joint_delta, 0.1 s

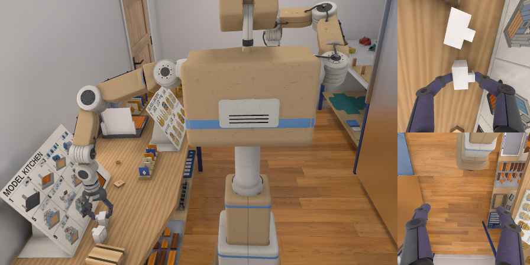R joints 115 10 -101 89 -84 25 78, 391 -119 398, 0 0 -100, 0 100 0, 126, tips 0 -74 146, 0 74 147. L joints -30 79 -95 77 34 1 13, -132 600 46, 0 0 -100, -19 98 0, 35, tips 0 26 145, 0 -25 146. Torso joints 754. Base. Camera -1061 34 959, 86 12 -49, 10 -99 -7

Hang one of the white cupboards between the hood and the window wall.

Ri500500500 L487536494546519493493485t500483495i500523492 B500500500
